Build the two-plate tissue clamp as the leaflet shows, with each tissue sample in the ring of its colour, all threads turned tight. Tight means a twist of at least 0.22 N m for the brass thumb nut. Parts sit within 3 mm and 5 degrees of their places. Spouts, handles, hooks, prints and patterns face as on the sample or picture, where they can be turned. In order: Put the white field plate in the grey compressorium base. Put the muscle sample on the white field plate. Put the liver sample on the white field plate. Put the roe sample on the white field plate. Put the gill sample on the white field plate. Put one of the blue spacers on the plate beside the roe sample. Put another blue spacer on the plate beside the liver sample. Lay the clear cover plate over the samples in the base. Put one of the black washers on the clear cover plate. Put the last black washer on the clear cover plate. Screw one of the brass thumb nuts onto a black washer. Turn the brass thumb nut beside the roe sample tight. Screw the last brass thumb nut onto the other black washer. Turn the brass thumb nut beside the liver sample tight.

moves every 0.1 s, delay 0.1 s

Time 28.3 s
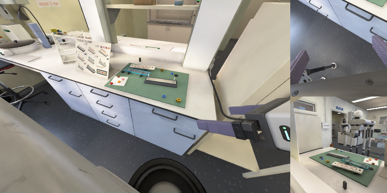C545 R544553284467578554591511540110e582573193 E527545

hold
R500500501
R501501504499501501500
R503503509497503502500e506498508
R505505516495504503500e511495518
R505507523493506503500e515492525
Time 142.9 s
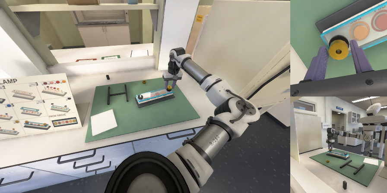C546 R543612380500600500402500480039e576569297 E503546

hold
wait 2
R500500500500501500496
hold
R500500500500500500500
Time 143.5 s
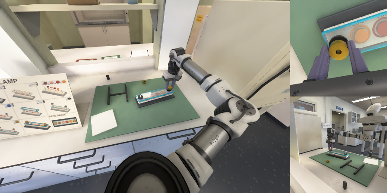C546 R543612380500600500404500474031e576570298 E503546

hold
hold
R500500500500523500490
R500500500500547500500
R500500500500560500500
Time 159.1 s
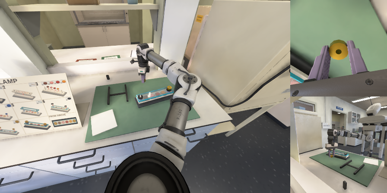C546 R497613403500600501510499599030e544564326 E503546

R497487472499450500500e518499488
R497488472499450501500e517502489
R497488472499450501500
R497488472499450500500
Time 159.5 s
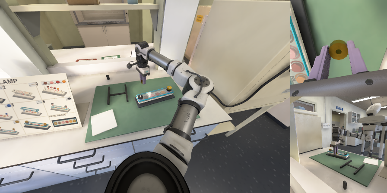C546 R496608391500600500444500583030e552563321 E503546

R497488472500450500500
R497488472500450500500e513488487
R497488471500450500500e513487486
R497488469499450500500e512493488
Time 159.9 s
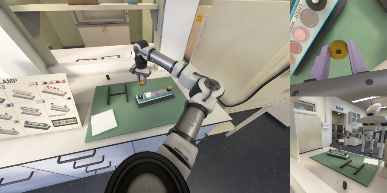C546 R495603380500600500404500528030e558562316 E503546

R497490467499450500500e513502489
R497493467499452500500
R497500472500460500500
R498506479500470500500
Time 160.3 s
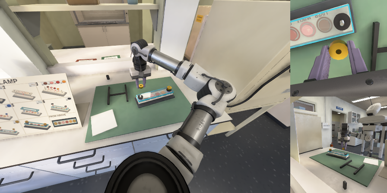C546 R494600367500600500408500461030e563560312 E503546

R498507489500483500500
hold
hold
hold
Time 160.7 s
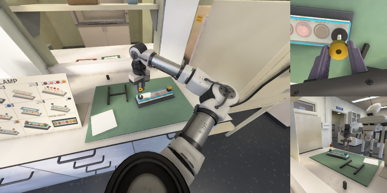C546 R493602361500600500423500436030e565563310 E503546

R500509500500493500500
R499518499500486500500
R499523499500487500500
R500520500500493500500
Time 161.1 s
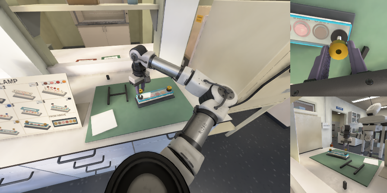C546 R493605361500600500429500430030e565566310 E503546

R500512500
hold
hold
R500500500
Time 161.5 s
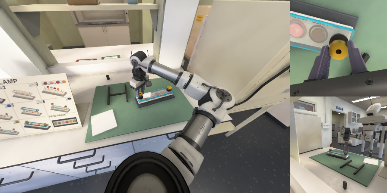C546 R493610361500600500433500425030e566569310 E503546

hold
R500501500500512500500
R500502500500535500500
R500503500500553500500
R500503500500560500500
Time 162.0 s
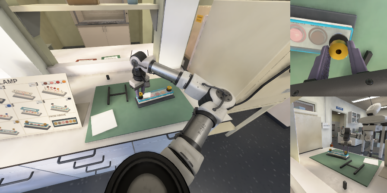C546 R493611361500600500426500433030e566568310 E503546

R500503500500560500500
R500501500500561500500
R500501500500561500500
R500501500500561501500
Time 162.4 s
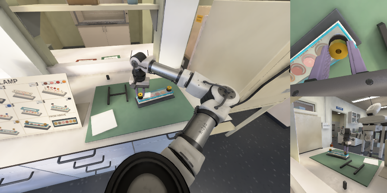C546 R493612361500600500402500519029e566564309 E503546

R500501500500561501500
R500501500500561500500
R500501500500561500500
R499501500500561500500
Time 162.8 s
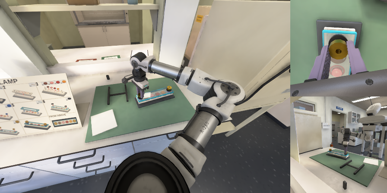C546 R493612361500600500440500580029e566559308 E503546

R499501500500561500500
R499501500500560500500
R499501500500560500500
R499501500500561500500e499494498
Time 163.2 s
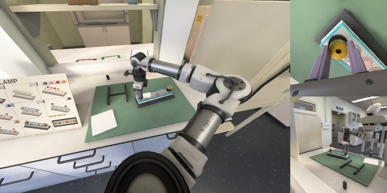C546 R493612361500600500519500598029e565553307 E503546

R499501500500561500500e500499499
R499501500500561500500
R499501500500561500500e501502500
R499501500500561500500
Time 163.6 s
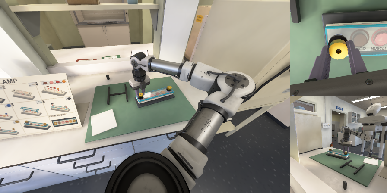C546 R493612361500600500591500542029e564549306 E503546

R499501500500561500500e500502501
R499501500500561500500e501503501
R499501501500561500500
R500501501500560500500e500502501
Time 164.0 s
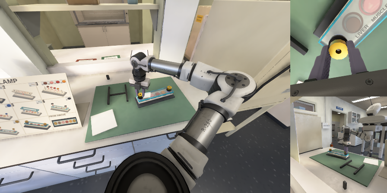C546 R493612361500600500592500460029e565550306 E503546

R500501501500561500500e500502501
R500501501500561500500
R500501500500561500500
R500501500500561500500
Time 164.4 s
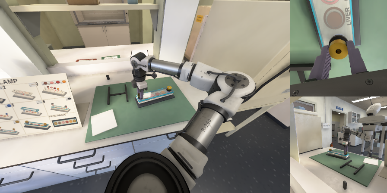C546 R493612361500600500532500405029e564549306 E503546

R500501500500549500510
R500501500500526500500
hold
hold
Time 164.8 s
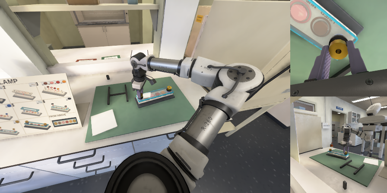C546 R493612361500600500470500405029e562543304 E503546

hold
hold
R500500500500487500500e502508502
R500500500500463500500
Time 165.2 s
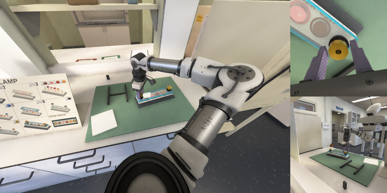C546 R493612361500600500468500405039e562543304 E503546

R500500500500444500500
R501500501500436500500
R500500500500435500500
R500500500500435500500e504521506
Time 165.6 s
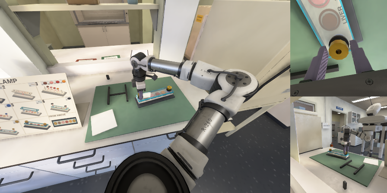C546 R493612361500600500532500405039e564549306 E503546

R500500500500435500500
R500501500500435500500
R500501500500435500500
R500500500501435500500
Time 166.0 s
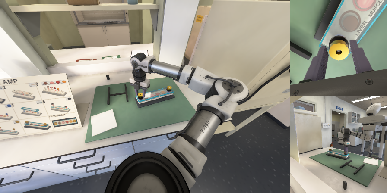C546 R493612361500600499594500466039e566557308 E503546

R500500500501435500500
R500500500500435500500
R500500500500435500500e500516504
R500500500500436500500
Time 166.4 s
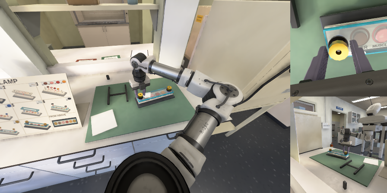C546 R493612361500600500585500552039e566562309 E503546

R500501500500436500500
R499500500500435500500
R500500500500435500500
R500500500500435500500e500496499
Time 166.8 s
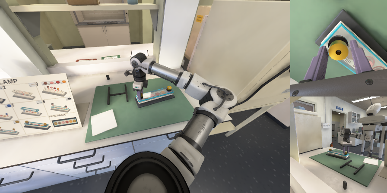C546 R493612361500600500525500597039e566568310 E503546

R500500500500435500500
R500500500500435500500
R500500500500435500500
R500500500500435500500e500494499
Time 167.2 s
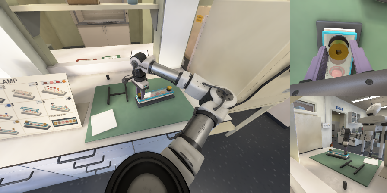C546 R493612361500600500431500572039e566568310 E503546

R500500500500435500500
R500500500500435500500
R500501500500435500500
R500500500500435500500
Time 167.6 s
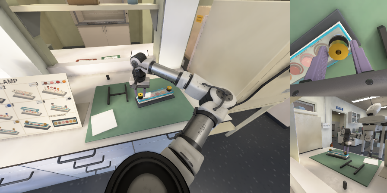C546 R493612361500600500400500491039e566568310 E503546

R500499499500449500489
R500500500500472500500
hold
hold
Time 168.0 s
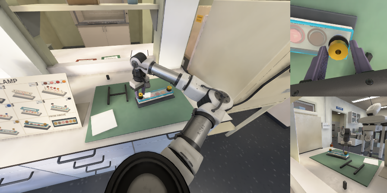C546 R493612361500600500428500430032e566571311 E503546

hold
R500500500500501500496
hold
hold
R500500500500525500490
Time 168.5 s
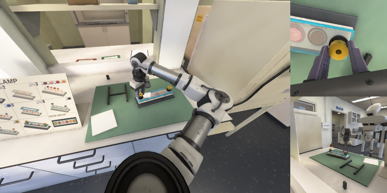C546 R493612361500600500429500430031e566571311 E503546

R500500500500549500500
R500501500500564500500
R500500500500564500500
R500500500500565500500
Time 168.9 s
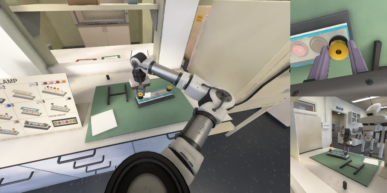C546 R493612361500600500403500476031e566568310 E503546

R500500500500565500500
R500500500500565500500
R500500500500565500500
R500500500500565500500
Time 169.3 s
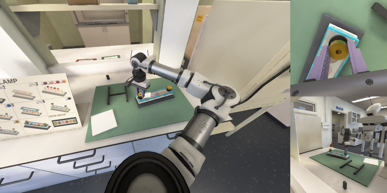C546 R493612361500600500414500552031e566564309 E503546

R500500500500565500500
R500500500500565500500
R500500500500565500500
R500500500500565500500
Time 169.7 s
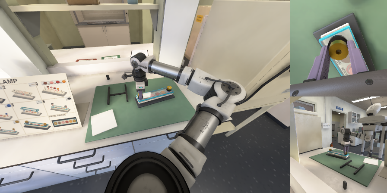C546 R493612361500600500498500600031e566558308 E503546

R500500500500565500500
R500500500500565500500
R500500500500565500500e498489497
R500500500500565500500e499496499
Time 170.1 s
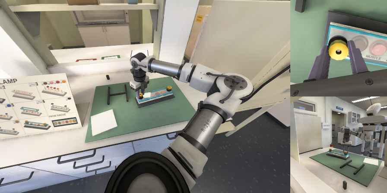C546 R493612361500600500577500564031e565551306 E503546

R500500500500565500500e500499500
R500500500500564500500e501503501
R500500500500564500500
R500500500500565500500e500501500
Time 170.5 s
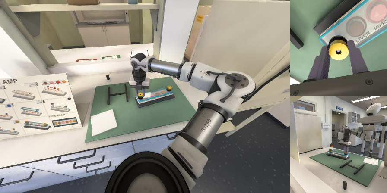C546 R493613361500600500598500480031e565550306 E503546

R500500500500565500500e500501500
R500500500500565500500e500498499
R500500500500565500500e500502501
R500500500500565500500
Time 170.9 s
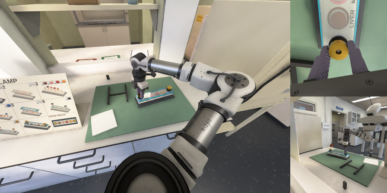C546 R493612361500600500546500411031e564550306 E503546

R500500500500561500510
R500500500500540500508
R500500500500517500500
hold
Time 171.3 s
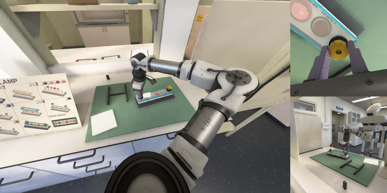C546 R493613361500600500474500403031e563547305 E503546

hold
R500500500
R500500500500496500500
R500500500500475500500e504511502
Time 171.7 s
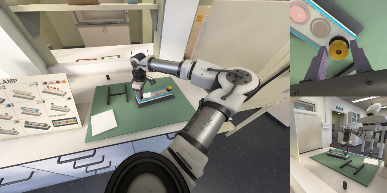C546 R493613361500600500468500405039e563546305 E503546

R500500500500452500500
R500501500500439500500
R500500500500436500500
R500500500500435500500
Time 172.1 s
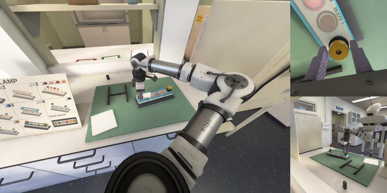C546 R493613361500600500521500402039e565552306 E503546

R500500500500435500500e503519504
R500500500500435500500
R500501500500435500500
R500500500500435500500
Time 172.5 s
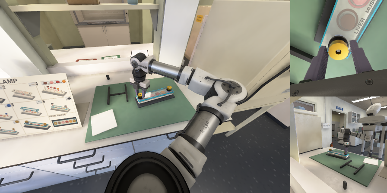C546 R493612361500600500584500445039e566559308 E503546

R500500500500435500500
R500500500500435500500
R500500500500435500500
R500500500500435500500e501516503
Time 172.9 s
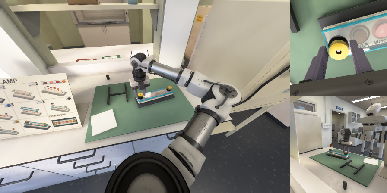C546 R493612361500600500591500542039e566563309 E503546

R500500500500435500500
R500501500500435500500
R500501500500436500500e500496499
R500500500500436500500
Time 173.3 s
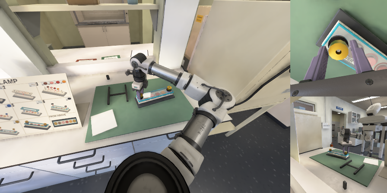C546 R493613361500600500524500597039e566569310 E503546

R500499500500435500500
R500500500500435500500
R500500500500435500500e501498499
R500500500500435500500e500490498
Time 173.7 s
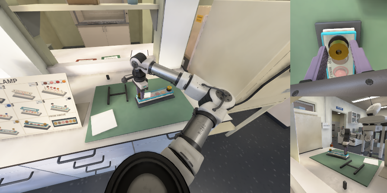C546 R493612361500600500440500580039e566569310 E503546

R500499500500435500500
R500500500500435500500
R500500500500435500500
R500501500500435500500
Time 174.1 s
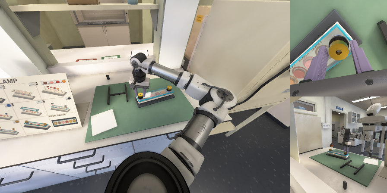C546 R493612361500600500400500503039e566568310 E503546

R500500500500439500489
R500500500500460500500
hold
R500500500500497499500
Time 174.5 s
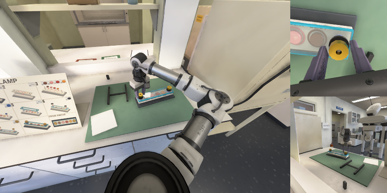C546 R493612361499600500427500432039e566571310 E503546

hold
hold
R500500500500500500497
R500500500500500500497
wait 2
R500500500500525500490
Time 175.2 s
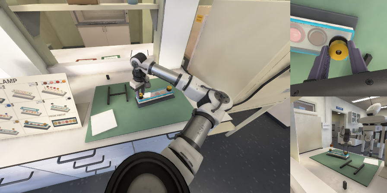C546 R493612361500600500429500430030e566571311 E503546

R500500500500550500490
R500500500500564500490
R500500500500565500500
R500500500500565500500
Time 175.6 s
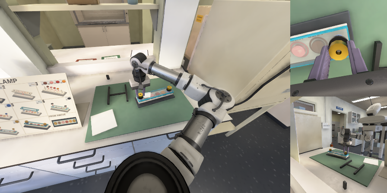C546 R493612361500600500403500476030e566569310 E503546

R500500500500565500500
R500500500500565500500
R500500500500565500500
R500500500500565500500
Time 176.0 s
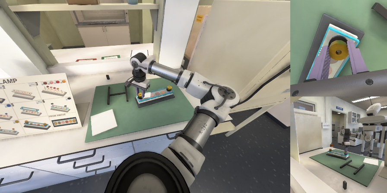C546 R493612361500600500421500561030e566564309 E503546

R500500500500565500500
R500500500500565500500
R501500500500565500500e500490497
R501500500500565500500
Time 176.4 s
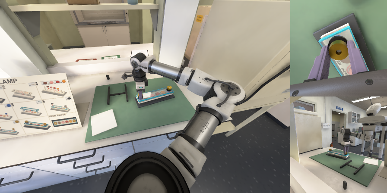C546 R493612361500600500498500600030e566559308 E503546

R500500500500565500500
R500500500500565500500
R500500500500565500500
R500500500500565500500
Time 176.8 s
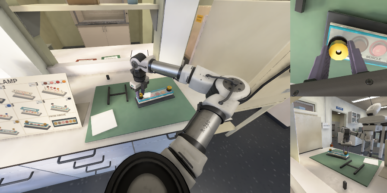C546 R493613361500600500577500564030e565554307 E503546

R500500500500565500500e499496499
R500500500500565500500
R500500500500565500500e502506501
R500500500500565500500e501502500
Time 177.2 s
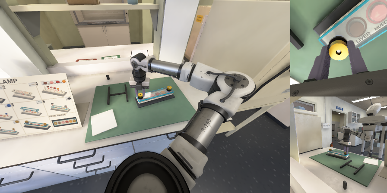C546 R493613361500600500598500480030e564550306 E503546

R500500500500565500500e500500500
R500500500500565500500e500500500
R500500500500565500500
R500500500500565500500
